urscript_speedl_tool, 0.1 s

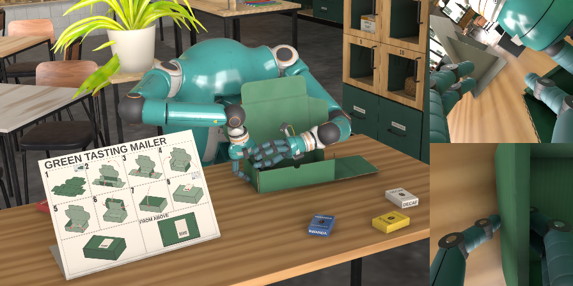R 70 804 1892, 19 95 24, 95 -24 21, 6, tips 0 -8 145, 12 15 147, -12 14 145. L 93 711 1802, -94 22 -25, -1 73 69, 61, tips 0 38 145, 12 -41 147, -12 -40 147. Base. Camera 1608, -2 34 94, 100 5 0

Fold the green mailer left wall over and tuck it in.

speedl(in_tool([0.000, 0.000, 0.000, 0.00, 0.00, 0.00]), a=5) # right
rq_move(254) # right
set_thumb([0.000, 0.000, 0.000]) # right
set_index([0.000, 0.000, 0.000]) # right
set_middle([0.000, 0.000, 0.000]) # right
speedl(in_tool([0.048, -0.056, -0.022, 0.00, 0.00, 0.00]), a=5) # left
rq_move(55) # left
set_thumb([0.000, 0.000, 0.000]) # left
set_index([0.000, 0.000, 0.000]) # left
set_middle([0.000, 0.000, 0.000]) # left
set_base([0.000, 0.000, 0.00])
